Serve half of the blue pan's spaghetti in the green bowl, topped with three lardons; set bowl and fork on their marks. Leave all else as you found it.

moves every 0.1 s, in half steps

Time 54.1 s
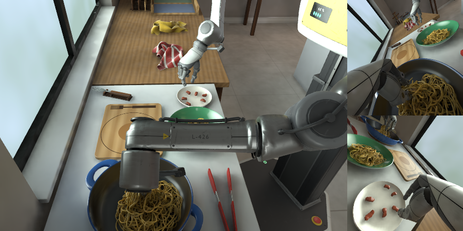C541 R521661493500600500418500443014t515529634i516572635m507547581r489543572e561554571 L482657353500600500531500405006t515470635i525448635m502447637r489450630e569581337

L504530500t504464486
L502528501t504464486
L504520500t504464486
L506508502t504464486
L507500498t504464486
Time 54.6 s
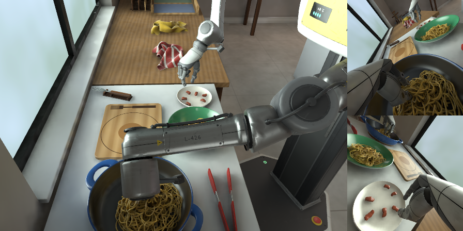C541 R521661493501600500418500443014t515529634i516572635m507547581r489543572e561554571 L481662353500600500531500405006t515469635i525448635m502447636r489450630e564578345

Lt504464487
Lt504464487
Lt504465486
L506496500t504465487m503511494r500498501
L506492500t502476492i498506497m504503497r500494502
L506486500t498501499i502480503m503483501r499474504
L506482500t496522499i502461501m501461500r499457502
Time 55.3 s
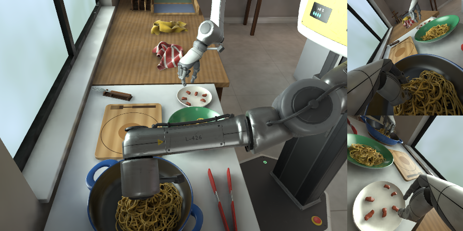C541 R521661493501600500418500443014t515529634i516572635m507547581r489543572e561554571 L481662353500600500531500405010t516467634i527442636m505441637r488443632e565579343

L506480500t495528499i499458499m501460499r501463500
L506472500t496525499i498474497m501474497r501480498e510498474
L506460500t498511500i497490498r501491498
L504442500t500502500m501499499
L506430496
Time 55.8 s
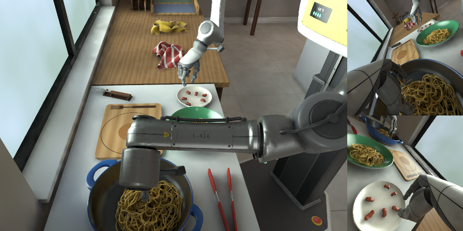C541 R521661493501600500418500443014t515529634i516572635m507547581r489543572e561554571 L482653353500600499531499405076t511496634i525403635m506404635r489404632e570580334

L512428485502496501500
L520434471502492501500
L534452446500488500500
L545466423500484500500
L552478409503480499500e561500431
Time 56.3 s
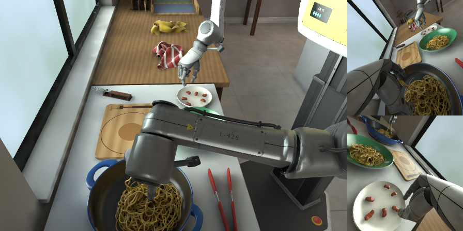C541 R521661493501600500418500443014t515529634i516572635m507547581r489543572e561554571 L487639343500600499539499408075t511494634i525403635m507404635r489403632e581580318

L551482408503480499500
L548488415500480500500
L543490427500484500500
L534490445500488500500
L523492462501492498500
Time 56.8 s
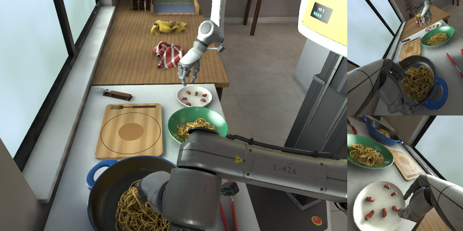C541 R521661493500600500418500443014t515529634i516572635m507547581r489543572e561554571 L498636323500600499553500415075t511494634i525403635m507404635r489403632e596580305

L512496479
L505498491500498500500
hold
hold
L496504516t500497500i500502500m500501500r500501500
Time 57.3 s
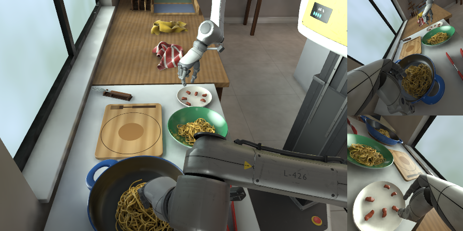C541 R521661493500600500418500443014t515529634i516572635m507547581r489543572e561554571 L500635320500600500555500416075t511494634i525403635m507404635r489403632e597580303

L487512534t501494500i500505500m500505500r500504500
L473522558i500508500m500508500r500508500
L462530575t501495500i500505500m500505500r500510500
L457534589t501495500i500505500m500505500r500505500
L459536589i500505500m500504500r500504500
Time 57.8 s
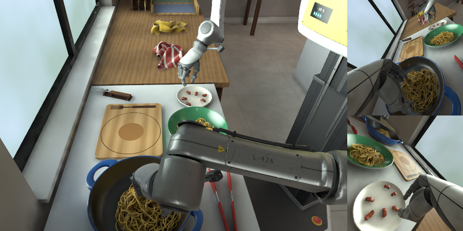C541 R521661493500600500418500443014t515529634i516572635m507547581r489543572e561554571 L492642335501600500555500416060t512487634i525411635m507411635r489413632e590584312

L465540579t500499500i500501500m500501500
L474546561t500493500i500504500m500502500
L482554540t500499500i500501500
L490560526t500498500i500502500
L495554513t500501500m500501500
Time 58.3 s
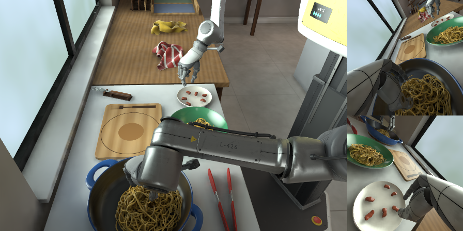C541 R521661493500600500418500443014t515529634i516572635m507547581r489543572e561554571 L485655350501600500555500416052t513483634i524415635m507414636r489414632e581588325

L500542506t500501500
L501534503
L504528500
L504516500
hold
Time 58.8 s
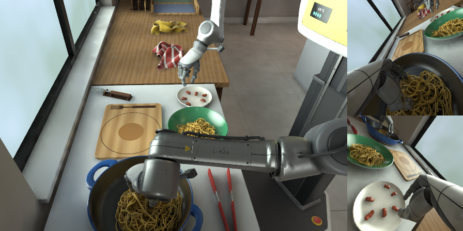C541 R521661493500600500418500443014t515529634i516572635m507547581r489543572e561554571 L484664351500600500555500416053t513484634i524415635m507415635r489414632e579590330

hold
hold
hold
Lt500499500i500502500m500502500r500502500
L503500499t501495500i500505500m500505500r500505500
Lm500505500r500505500
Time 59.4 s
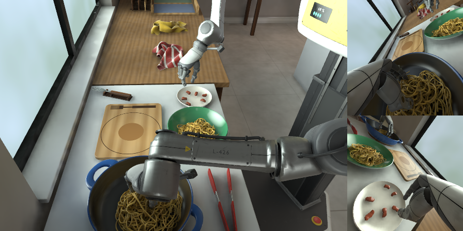C541 R521661493500600500418500443014t515529634i516572635m507547581r489543572e561554571 L484664351500600500555500416050t513483634i524417635m507416635r489416632e579590330

Li500505500m500505500r500505500
Lt501497500i500505500m500505500r500506500
Lt500497500i500505500m500505500r500506500
Lt500497500i500505500m500505500r500506500
Lt501496500i500505500m500505500r500506500
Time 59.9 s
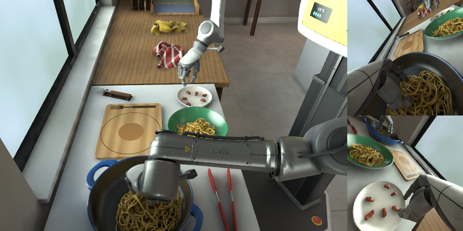C541 R521661493500600500418500443014t515529634i516572635m507547581r489543572e561554571 L484664351500600500555500416038t514478634i525425635m507424635r489425632e579590331

Li500505500m500505500r500506500
Lt501496500i500505500m500506500r500506500
Lt501496500i500506500m500506500r500506500
Lt501495501i500506500m500506500r500506499
Lt501494500i500507499m500506499r500507499
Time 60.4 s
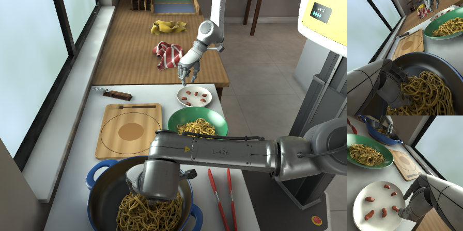C541 R521661493500600500418500443014t515529634i516572635m507547581r489543572e561554571 L484664351500600500555500416029t514476634i525430636m507431636r489433632e579590330

Lt501493499i500507499m500507499r500506499
Lt501496499i500508499m500507499r500505500
L503498499502500501500r500505500
Li499508499m500507499r500505500
Li499508499m500507499r500506500
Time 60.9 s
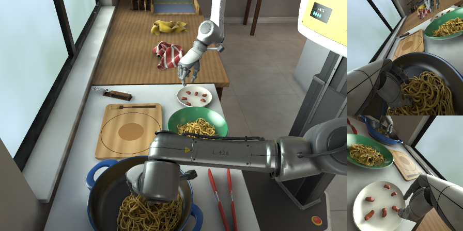C541 R521661493500600500418500443014t515529634i516572635m507547581r489543572e561554571 L484664351500600500555500416025t514478635i526436636m507437636r489440632e579590331

Li499508499m500507499r500506500
Li500505499m499507499r500506500
Li499502499m499508499r500506499
Lm500508499r500504499
Lt502488499i499506499m500504498
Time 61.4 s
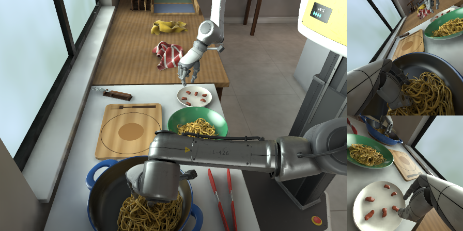C541 R521661493500600500418500443014t515529634i516572635m507547581r489543572e561554571 L484664351500600500555500416024t513480635i525438636m507442638r489447632e579590331

Lt503478496i498512496m500506496
Lt501492499i500505499m499505498
Lt502490499i500504499m499505498
L504492500t502478495i498509496m499508496
L504478500t502483497i499507497m500506496e498490489
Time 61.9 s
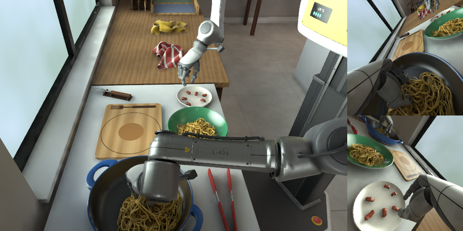C541 R521661493500600500418500443014t515529634i516572635m507547581r489543572e561554571 L484664351500600500555500416019t514477635i525442636m506441637r489448632e580590330

L503464499t503472493i497512495m500510495
L502456501t504464488i497517493m499513494
L502450501t504464487i496517492m499514493
L502444501t501489498i498503499m499507497
L502434501t502479494i495507497m499512494
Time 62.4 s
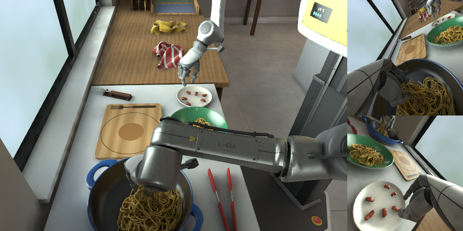C541 R521661493501600500418500443014t515529634i516572635m507547581r489543572e561554571 L484653351500600500555500416008t516467634i524446634m508440638r489448632e581587324

L500422500t503469489i497515494m498515493
L499410502t504467487i497516492m499516492
L499408502t504469488
L499408502t503469487i495515493
L500404500t503469488
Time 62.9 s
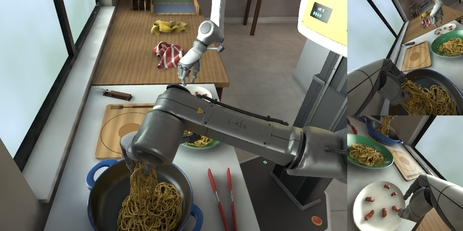C541 R521661493501600500418500443014t515529634i516572635m507547581r489543572e561554571 L483631352499600500555500416003t516464634i523447634m510442637r489448632e582581318

L500398500t503469488i497516493m496515493e486452480
L503396499t503469487m495516493
L503392499t503469487
L504390500t503470487
L503392499t503472488
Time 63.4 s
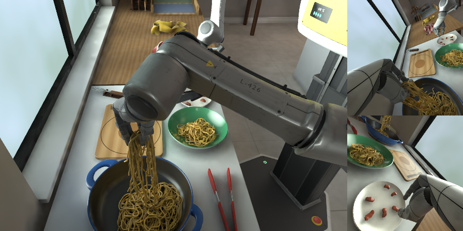C541 R521661493501600500418500443014t515529634i516572635m507547581r489543572e561554571 L483605352499600500555500416000t517460633i527448635m502447636r489451630e579568312

L503392499t503472488i493516493
L503396499t503472488
L503404499t503472488
L504420500t503472488i494517492
L504442500t503472488
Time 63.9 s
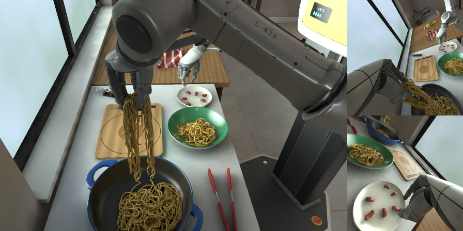C541 R521661493501600500418500443014t515529634i516572635m507547581r489543572e561554571 L483580352500600500555500416000t517460633i526447635m502447636r489451630e576556311

L503486499t503472488
L503548499t503472488i496519491
L503556499t503472488
L503486499t503472488
L503452499t503472488
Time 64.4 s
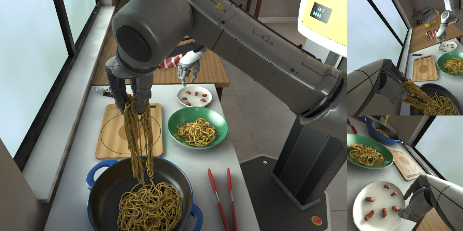C541 R520661492501600500418500443014t515529634i516572635m507547581r489543572e561554571 L483582352500600501555500416000t517459633i524446636m502447636r489451630e576557311

L506508500t503472488e500500500
L506544500t503472488
L503486497t503472488
L501434498500500500500t503472488
L504444501t503473488
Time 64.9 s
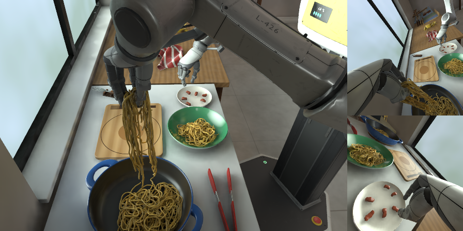C541 R520661492501600500418500443014t515529634i516572635m507547581r489543572e561554571 L483577352500600500555500416000t517459633i524445636m502447636r489451630e575554310

Lt503473488i496520491
Lt503473488
Lt503472488
Lt503472488
Lt503472488
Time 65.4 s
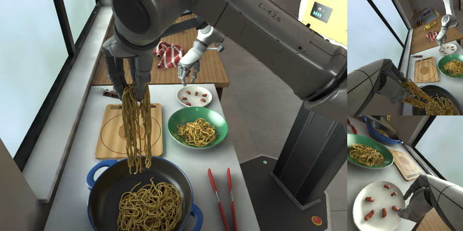C541 R521661492501600500418500443014t515529634i516572635m507547581r489543572e561554571 L483575352500600500555500416000t517460633i525446636m502447636r489451630e575553311

Lt503472488
Lt503472487
Lt503472487
L503498497t503472488
Lt503472488
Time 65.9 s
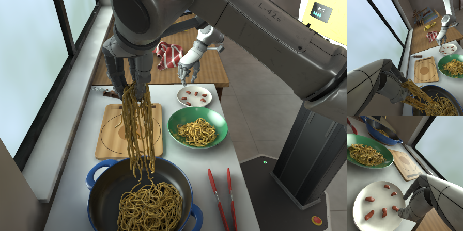C541 R521661493500600500418500443014t515529634i516572635m507547581r489543572e561554571 L483575352500600500555500416000t517460633i525446636m502447636r489451630e575553311

L507498505t503472488
L510496513t503472488
L518496524t503472487
L527498536t503472487
L537498553t503472488
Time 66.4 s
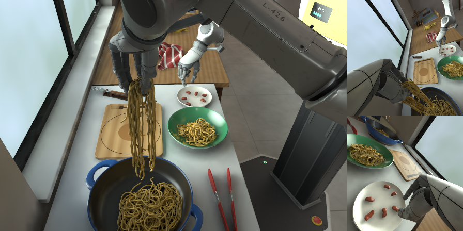C541 R521661493501600500418500443014t515529634i516572635m507547581r489543572e561554571 L486575357500600500555500416000t517460633i525446636m502447636r489451630e576554310

L545498567t503472488
L554498583t503472488
L561500597t503472488
L570500613t503472487
L577502622t503472487
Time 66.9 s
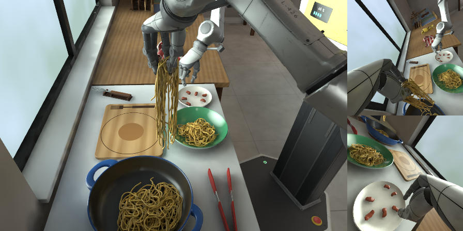C541 R521661493501600500418500443014t515529634i516572635m507547581r489543572e561554571 L500576380500600500555500416000t517460633i525446636m502447636r489451630e577560311

L581504628t503472488
L580508627t503472488
L574514619t503472488
L568516608t503472487
L561518592t503472487
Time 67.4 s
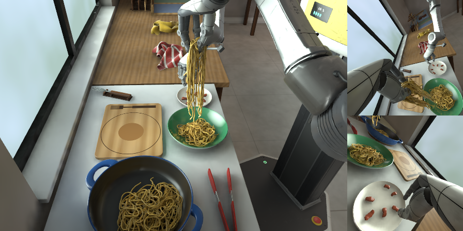C541 R521661493500600500418500443014t515529634i516572635m507547581r489543572e561554571 L519579411500600500555500416000t517460633i525446636m502447636r489451630e571566321

L553518578t503472488
L542518563t503472488
L533516549t503472488
L524512533t503472488
L516508519t503472487
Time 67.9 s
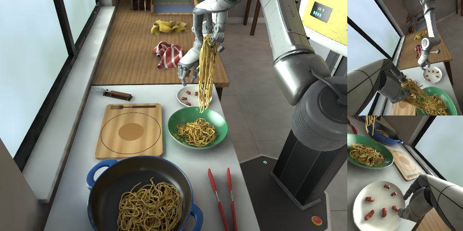C541 R521661493500600500418500443014t515529634i516572635m507547581r489543572e561554571 L528583427500600500555500416000t517460633i525446636m502447636r489451630e567571330

L510502508t503472487
Lt503472488
L503498499t503472488
Lt503472488
Lt503472488
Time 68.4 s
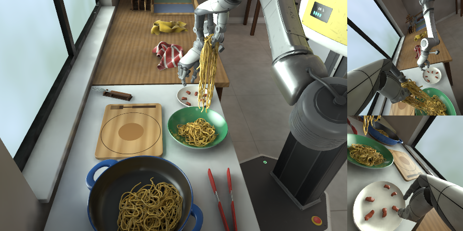C541 R521661493500600500418500443014t515529634i516572635m507547581r489543572e561554571 L529584428500600500555500416000t517460633i525446636m502447636r489451630e567571331

Lt503472488
Lt503472487
Lt503472487
Lt503472488
L503502499t503472488
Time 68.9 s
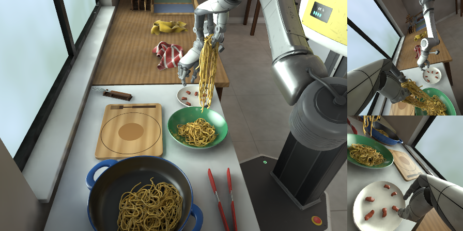C541 R521661493500600500418500443014t515529634i516572635m507547581r489543572e561554571 L529584428500600500555500416000t517460633i525446636m502447636r489451630e567571331

L503516499t503472488
L503536499t503472488
L504556500t503472488
L503570499t503472487
L503578499t503472487
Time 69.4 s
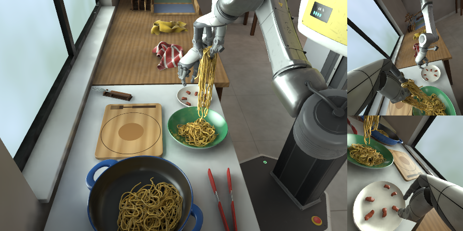C541 R521661493500600500418500443014t515529634i516572635m507547581r489543572e561554571 L529595428500600500555500416000t517460633i525446636m502447636r489451630e571578331

L503578499t503472488
L503578499t503472488
L503576499t503472488
L504578500t503472488
L504578500t503472488
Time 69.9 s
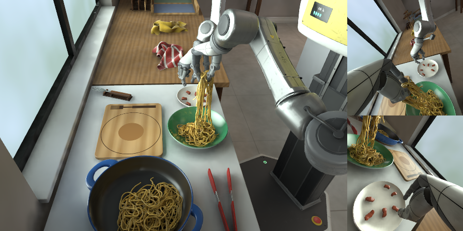C541 R521661493500600500418500443014t515529634i516572635m507547581r489543572e561554571 L529616428500600500554500416000t517460633i525446636m502447636r489451630e579590331

L503576499t503472487
L501578498t503472487
L503578499t503472488
L503578499t503472488
L503576499t503472488
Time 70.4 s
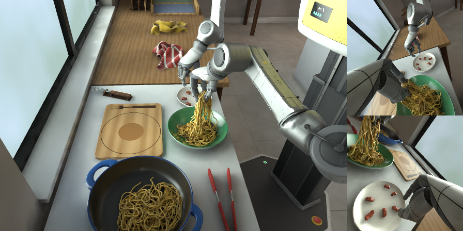C541 R521661493500600500418500443014t515529634i516572635m507547581r489543572e561554571 L529637428500600500554500416000t517460633i525446636m502447636r489451630e587599333

L503576499t503472488
L503572499t503472488
L503566499t503472487
L503552499t503472487
L503540499t503472488
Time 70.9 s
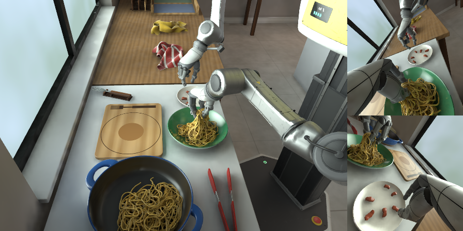C541 R521661493500600500418500443014t515529634i516572635m507547581r489543572e561554571 L529655428500600500554500416000t517460633i525446636m502447636r489451630e593606336

L503534499t503472488
L502532501t503472488
L503530499t503472488
L503524499t503472487
L503514499t503472487
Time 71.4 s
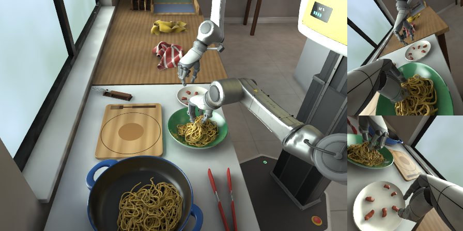C541 R521661493500600500418500443014t515529634i516572635m507547581r489543572e561554571 L529663429500600500554500416000t517460633i525446636m502447636r489451630e595609338

Lt503472487
Lt503472487
Lt503472487
Lt503472487
Lt503472488
L503500497t502478491i497513494m504506496r500493502
L503494497t498501499i501491501m504489500r500481504
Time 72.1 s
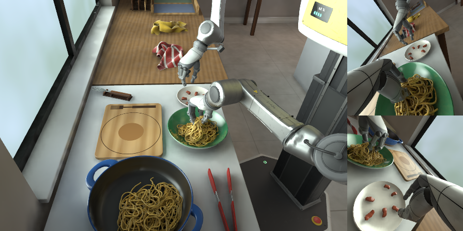C541 R521661493500600500418500443014t515529634i516572635m507547581r489543572e561554571 L529663429500600500554500416000t517460633i525446636m503447636r489451630e595609338

L503490499t495526502i502466502m503468501r499462503
L503486499t494534501i501466500m501463499r500462500
L503474499t495532500i499468498m501471498
L503460499t498514498i498486497r501488498
L503446499t499504499i499495499m500496499r500496499
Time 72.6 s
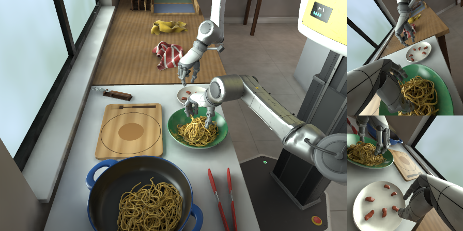C541 R521661493500600500418500443014t515529634i516572635m507547581r489543572e561554571 L529658428500600500555500416070t512493634i525406636m507407635r489407632e594608336

L503434499t500499500
L504428495
L507426488502498501500
L519438467507496505500
L534456440512492509500
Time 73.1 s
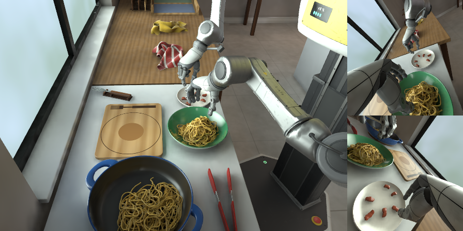C541 R521661493501600500418500443014t515529634i516572635m507547581r489543572e561554571 L530641426498600502556503417069t512492634i525406635m506406635r488406631e592603330

L545476417515488512500
L552492404516486515500
L553502401518486515500
L553506401518486515500
L553506401518486515500
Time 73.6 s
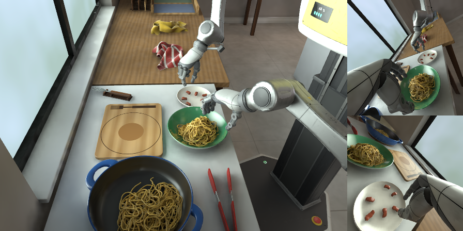C541 R521661492500600500418500443014t515529634i516572635m507547581r489543572e561554571 L542638403484598516563522426069t512492634i525406635m506406635r488406631e623605311

L553506401518486515500
L549506405518488515500
L546506413516488513500
L537504431513490509500
L528504451508492507500
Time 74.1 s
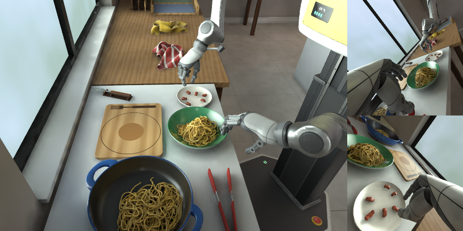C541 R521661492500600500418500443014t515529634i516572635m507547581r489543572e561554571 L553639381471592527567540438069t512492634i525406635m506406635r488406631e654597300

L515504472
L507502488501498503500
hold
hold
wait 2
R503510499
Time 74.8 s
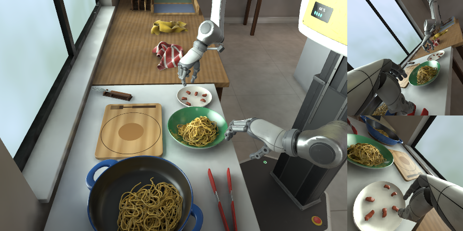C541 R521661492500600500418500443014t515529634i516572635m507547581r489543572e561554571 L554639377468591528567543440069t512492634i525406635m506406635r488406631e659596299

R504524500
R504534500
R504538500501498503500
R503534499
R503528499
